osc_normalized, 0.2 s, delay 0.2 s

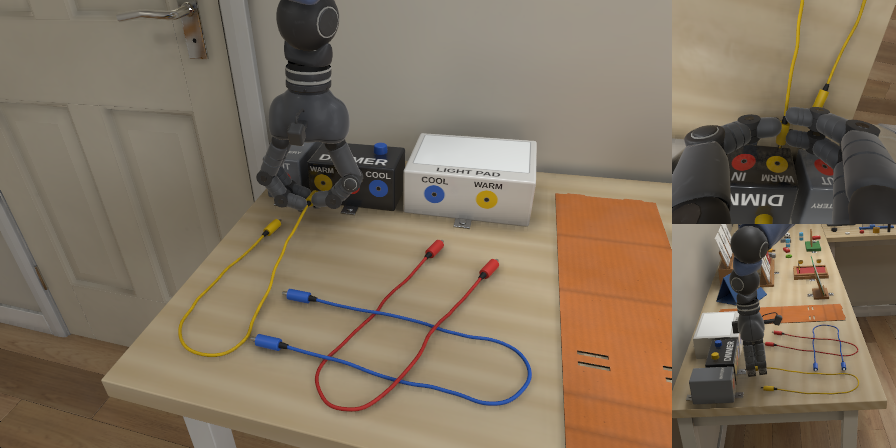R 802 100 795, -7 6 -100, -31 95 7, 4, tips 0 -14 158, 15 11 160, -15 13 160. Camera 269 -295 1191, 70 46 -55, 51 -86 -7

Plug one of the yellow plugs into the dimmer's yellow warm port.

[0.003, 0.006, -0.002, 0.000, 0.000, 0.000, 1.00, 0.000, 0.000, 0.000, 0.000, 0.000, 0.000, 0.000, 0.000, 0.000]
